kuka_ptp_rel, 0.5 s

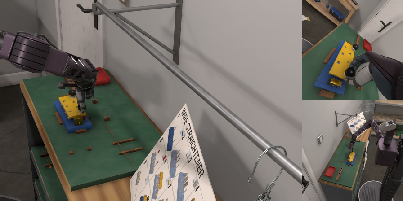R joints 101 69 -132 108 120 -33 -59, 410 -231 88, 0 -2 -100, 30 95 -1, 22, tips 12 22 104, 20 57 105, 5 57 104, -8 35 48, -18 34 44. Torso joints 673. Base. Camera -47 -1505 841, 44 76 -47, 87 -48 3

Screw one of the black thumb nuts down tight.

PTP_REL {A1 -1.74, A2 4.42, A3 0.85, A4 13.57, A5 -67.69, A6 -0.17, A7 90.63}
GRIP(6.8)
SET_thumb({thumb_x -0.2, thumb_y 3.3, thumb_z -2.0})
SET_index({index_x -0.6, index_y -3.0, index_z -1.1})
SET_middle({middle_x -0.9, middle_y -2.2, middle_z -0.8})
SET_ring({ring_x -1.0, ring_y 0.7, ring_z -0.5})
